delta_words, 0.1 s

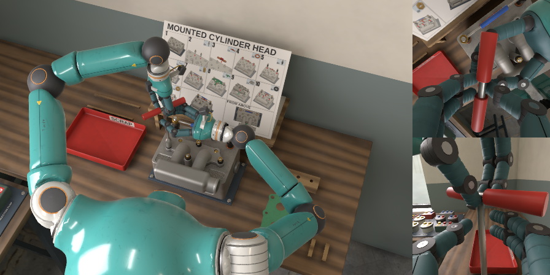R -140 1234 949, -95 -1 31, 31 0 95, 22, tips 0 -20 146, 12 19 147, -12 19 147. L -148 1193 952, 0 100 1, 54 1 -84, 8, tips 0 13 145, 12 -12 146, -12 -13 147. Base. Camera 1531, -2 82 58, 100 2 0

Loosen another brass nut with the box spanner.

R right 0 close 1t500500500i500500500m500500500 L up 1 near 1 ccw 25 close 8t500485493i500511495m500513495 B500500500
